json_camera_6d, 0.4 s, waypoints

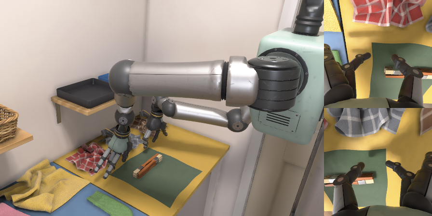R -54 162 1327, -19 86 46, 54 -30 78, 50, tips 0 -42 145, 23 102 130, 0 26 147, -23 100 131. L -185 231 1145, -19 86 47, 54 -31 78, 49, tips 0 42 145, 23 -103 129, 0 -25 147, -23 -99 132. Base. Camera 1549, 8 -91 -41
{"right": {"position": [-0.054, 0.162, 1.327], "rotation": [-0.817, -0.403, 0.411, 0.543, -0.300, 0.785], "gripper": 0.050, "thumb": [0.000, -0.042, 0.145], "index": [0.023, 0.102, 0.130], "middle": [0.000, 0.026, 0.147], "ring": [-0.023, 0.100, 0.131]}, "left": {"position": [-0.185, 0.231, 1.145], "rotation": [-0.821, -0.405, 0.403, 0.538, -0.309, 0.785], "gripper": 0.049, "thumb": [0.000, 0.042, 0.145], "index": [0.023, -0.103, 0.129], "middle": [0.000, -0.025, 0.147], "ring": [-0.023, -0.099, 0.132]}, "base": [0.000, 0.000, 0.000]}

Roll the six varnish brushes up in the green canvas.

{"right": {"position": [-0.059, 0.168, 1.333], "rotation": [-0.817, -0.404, 0.411, 0.543, -0.300, 0.784], "gripper": 0.030, "thumb": [0.000, -0.025, 0.146], "index": [0.023, 0.101, 0.130], "middle": [0.000, 0.021, 0.147], "ring": [-0.023, 0.103, 0.129]}, "left": {"position": [-0.188, 0.237, 1.152], "rotation": [-0.821, -0.405, 0.403, 0.537, -0.309, 0.785], "gripper": 0.029, "thumb": [0.000, 0.025, 0.145], "index": [0.023, -0.103, 0.129], "middle": [0.000, -0.021, 0.147], "ring": [-0.023, -0.103, 0.129]}, "base": [0.000, 0.000, 0.000]}
